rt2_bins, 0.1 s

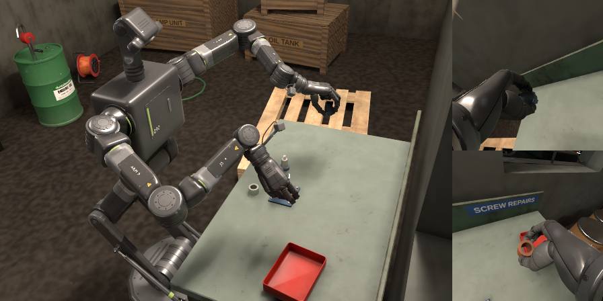R 569 -69 209, 32 31 -90, 69 -72 0, 32, tips 15 21 124, 23 68 125, 6 69 125, -10 42 56, -22 42 51. L 567 366 252, 39 10 -91, -84 -38 -40, 28, tips 15 -25 124, 24 -68 125, 6 -68 126, -10 -43 56, -22 -42 51. Base. Camera 870 -956 1072, -40 70 -59, 89 44 -8

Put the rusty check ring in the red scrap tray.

0 133 116 120 128 128 124 208 128 128 128 128 128 128 128 128 128 128 128 128 128 128 128 128 128 128 128 128 128 219 128 128 128 128 128 128 128 128 128 128 128 128 128 128 128 128 128 128
